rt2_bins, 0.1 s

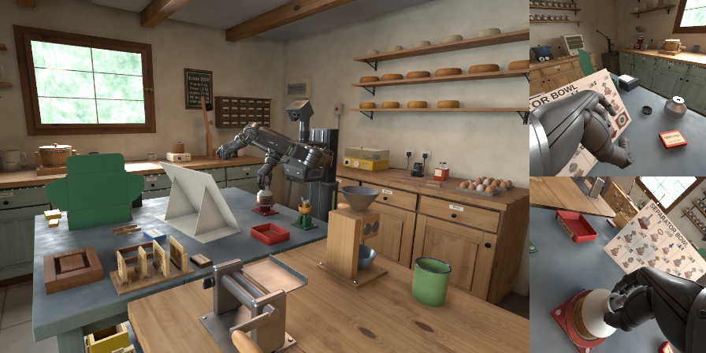R 438 202 132, 0 0 -100, 94 33 0, 28, tips 13 19 104, 20 59 105, 5 60 105, -8 36 47, -18 35 43. L 618 141 282, -15 -57 -80, -97 26 0, 25, tips 13 -13 90, 14 -66 91, 5 -37 62, -8 -34 55, -18 -33 50. Base. Camera 1191 1489 491, -49 -85 -20, -87 50 2

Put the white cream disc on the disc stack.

0 128 128 128 128 128 128 210 128 121 130 128 132 129 128 132 129 128 128 128 128 128 128 128 128 128 128 128 128 175 128 128 128 128 128 128 128 128 128 128 128 128 128 128 128 128 128 128
